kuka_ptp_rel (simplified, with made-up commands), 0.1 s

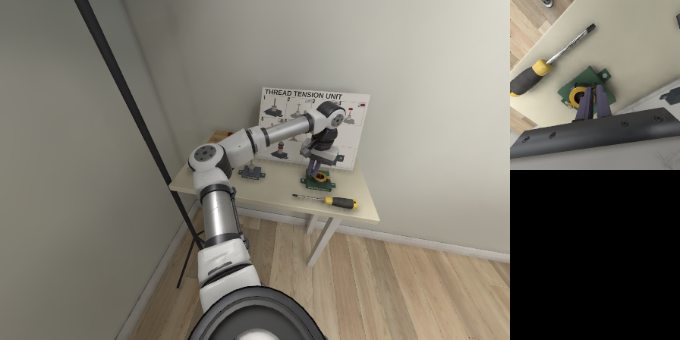R joints -25 94 80 94 84 100 144, 730 -204 55, 0 0 -100, 57 82 0, 8. Torso joints 537. Base. Head 1 42. Camera 253 2 495, 74 1 -67, 2 -100 0

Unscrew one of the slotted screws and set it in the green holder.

PTP_REL {A1 -0.06, A2 0.39, A3 0.36, A4 -0.01, A5 -0.36, A6 -0.38, A7 -10.83}
GRIP(0.0)
